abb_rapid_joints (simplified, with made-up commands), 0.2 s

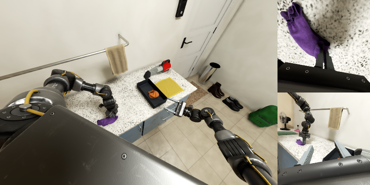R joints 41 14 -48 44 -64 48 157, 538 -11 443, 0 100 9, 93 -3 38, 70. L joints 55 54 -103 103 -55 -26 44, 336 373 275, -6 0 -100, 100 2 -6, 6. Torso joints 940. Base. Head 25 52. Camera 117 31 1042, 56 26 -79, 42 -91 0
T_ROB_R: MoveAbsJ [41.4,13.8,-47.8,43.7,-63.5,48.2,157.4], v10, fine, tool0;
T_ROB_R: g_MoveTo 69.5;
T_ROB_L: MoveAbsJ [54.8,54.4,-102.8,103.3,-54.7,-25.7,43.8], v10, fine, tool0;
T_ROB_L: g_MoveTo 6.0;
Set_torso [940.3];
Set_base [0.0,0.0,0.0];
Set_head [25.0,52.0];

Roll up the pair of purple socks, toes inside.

T_ROB_R: MoveAbsJ [41.5,13.7,-47.9,43.5,-63.5,48.2,157.5], v10, fine, tool0;
T_ROB_L: MoveAbsJ [54.4,54.4,-102.9,102.8,-54.0,-25.9,43.2], v10, fine, tool0;
T_ROB_L: g_MoveTo 3.0;
Set_head [24.9,52.0];
